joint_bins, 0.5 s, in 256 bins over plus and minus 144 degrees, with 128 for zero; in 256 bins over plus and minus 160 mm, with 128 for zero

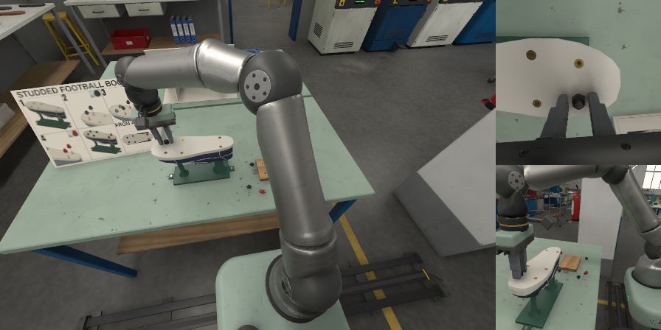R joints -7 36 46 81 -27 74 -130, 498 338 180, 0 0 -100, -9 100 0, 24. Torso joints 448. Camera 6 138 632, 60 -10 -79, -16 -99 0

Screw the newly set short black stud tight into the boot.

130 130 133 128 125 129 106 55 128
